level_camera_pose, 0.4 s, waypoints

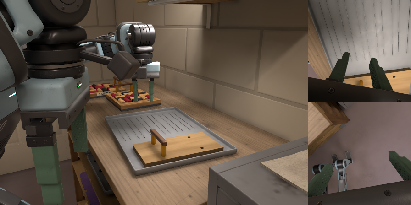R -115 177 299, 0 100 0, 3 0 -100, 110. L -40 246 843, 0 100 0, 100 0 -4, 40. Base. Camera 369, -1 30 95, 100 2 0
R471544325500600500503500400110 L490562461500600500600500496040 B500500500

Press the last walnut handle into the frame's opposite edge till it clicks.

L501564420500600500594500534040
